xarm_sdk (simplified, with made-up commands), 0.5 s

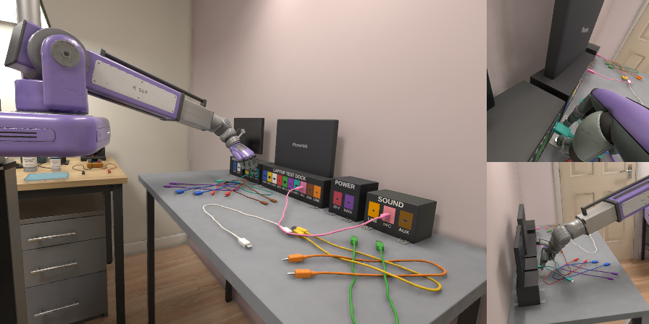R 674 231 53, 35 9 -93, 27 -96 1, 0, tips 14 36 122, 16 66 123, 7 33 70, -8 29 64, -18 31 56. Base. Camera 262 -756 248, 35 93 -14, 94 -34 5
arm.set_servo_cartesian([674.1, 231.1, 53.4, 179.6, -21.3, 15.8])
arm.set_gripper_position(0)
arm.move_thumb(14.2, 36.0, 121.8)
arm.move_index(15.8, 66.0, 122.8)
arm.move_middle(6.9, 32.7, 69.9)
arm.move_ring(-7.6, 28.8, 64.0)
arm.move_little(-17.7, 30.8, 56.2)
base.move(0.0, 0.0, 0.0)

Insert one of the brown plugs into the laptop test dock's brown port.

arm.set_servo_cartesian([646.5, 215.8, 84.7, 179.6, -20.7, 12.7])
arm.set_gripper_position(17)
arm.move_thumb(14.1, 32.0, 121.9)
arm.move_index(15.8, 68.0, 122.8)
arm.move_middle(6.9, 32.7, 74.9)
arm.move_ring(-7.6, 28.8, 67.1)
arm.move_little(-17.6, 31.7, 60.5)
base.move(0.1, 0.0, 0.0)
